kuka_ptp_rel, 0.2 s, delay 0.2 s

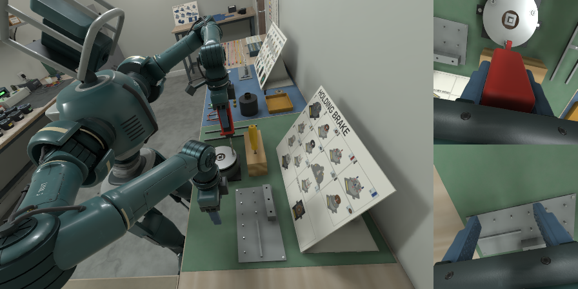R joints 114 53 -121 123 -84 72 -121, 375 -210 123, 0 1 -100, -11 99 1, 70. L joints 111 25 -95 106 -70 89 -93, 388 49 240, -1 0 -100, -12 99 0, 42. Torso joints 424. Base. Camera 526 -527 637, -24 73 -64, 97 14 -20

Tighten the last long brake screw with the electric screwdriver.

L: PTP_REL {A1 -0.10, A2 -0.17, A3 -0.06, A4 -0.12, A5 -0.10, A6 -0.08, A7 0.03}
L: GRIP(31.9)
